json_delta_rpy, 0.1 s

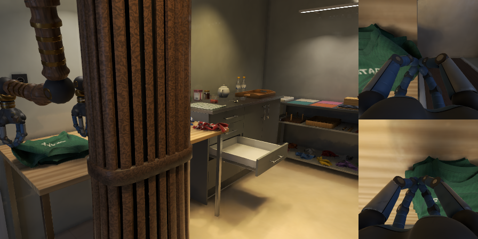R 547 -91 922, 0 0 -100, 70 72 0, 5, tips 0 -12 179, 12 0 180, 0 13 180, -12 0 180. L 593 252 929, 0 1 -100, -71 70 0, 7, tips 0 14 174, 12 1 173, 0 -13 173, -13 0 173. Base. Camera -809 517 1319, 69 -69 -22, -71 -70 0

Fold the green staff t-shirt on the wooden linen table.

{"right": {"position": {"x": -0.7, "y": 1.2, "z": -3.5}, "grip": 0.07, "thumb": {"thumb_x": 0.0, "thumb_y": -1.5, "thumb_z": -0.3}, "middle": {"middle_x": 0.0, "middle_y": 1.2, "middle_z": -0.4}}, "left": {"grip": 0.00}}
